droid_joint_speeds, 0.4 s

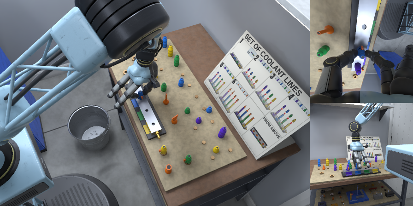R joints 23 50 44 115 -47 44 -126, 593 119 82, -15 0 -99, -99 5 15, 16, tips 0 -21 175, 30 122 159, 0 19 178, -30 123 159. Torso joints 582. Base. Camera 297 -450 957, 30 47 -83, 84 -54 0

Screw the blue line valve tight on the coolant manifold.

[-0.02, -0.08, -0.12, 0.04, 0.20, -0.19, 0.57, 1.00, 0.000, 0.024, -0.012, 0.000, -0.021, 0.016, 0.000, -0.029, -0.021, 0.000, -0.026, 0.020, 0.000, 0.000, 0.000, 0.000]
